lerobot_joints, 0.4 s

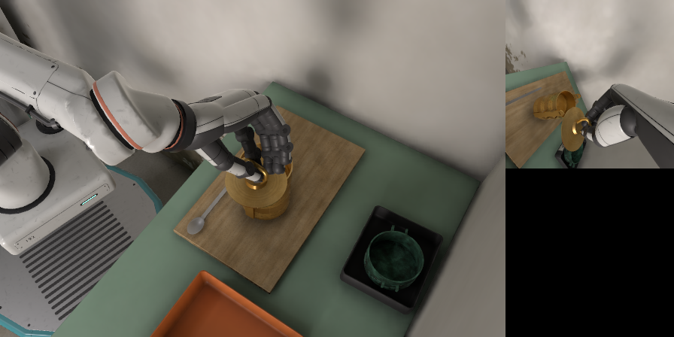R joints -18 10 76 17 89 -141, 585 324 265, 45 23 -86, -45 89 0, 0, tips 22 59 176, 30 75 178, 5 74 178, -18 70 173, -39 73 155. Torso joints 309. Base. Camera 902 65 908, -42 33 -84, 65 76 -3
{"j1.pos": -17.6, "j2.pos": 10.2, "j3.pos": 76.5, "j4.pos": 16.8, "j5.pos": 89.2, "j6.pos": -140.6, "grip.pos": 0, "thumb_x.pos": 21.9, "thumb_y.pos": 58.7, "thumb_z.pos": 176.4, "index_x.pos": 29.8, "index_y.pos": 75.0, "index_z.pos": 177.5, "middle_x.pos": 5.4, "middle_y.pos": 74.1, "middle_z.pos": 178.5, "ring_x.pos": -18.1, "ring_y.pos": 70.0, "ring_z.pos": 172.8, "little_x.pos": -39.0, "little_y.pos": 73.0, "little_z.pos": 155.1, "t1.pos": 308.7, "forward.pos": 0.0, "left.pos": 0.0, "turn_left.pos": 0.0}

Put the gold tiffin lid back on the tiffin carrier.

{"j1.pos": -22.3, "j2.pos": 5.3, "j3.pos": 78.5, "j4.pos": 15.5, "j5.pos": 87.9, "j6.pos": -134.5, "grip.pos": 0, "thumb_x.pos": 22.0, "thumb_y.pos": 69.3, "thumb_z.pos": 173.0, "index_x.pos": 29.3, "index_y.pos": 69.1, "index_z.pos": 175.4, "middle_x.pos": 5.8, "middle_y.pos": 68.9, "middle_z.pos": 176.1, "ring_x.pos": -18.1, "ring_y.pos": 69.9, "ring_z.pos": 172.8, "little_x.pos": -38.9, "little_y.pos": 72.9, "little_z.pos": 155.1, "t1.pos": 308.7, "forward.pos": 0.1, "left.pos": 0.0, "turn_left.pos": 0.0}
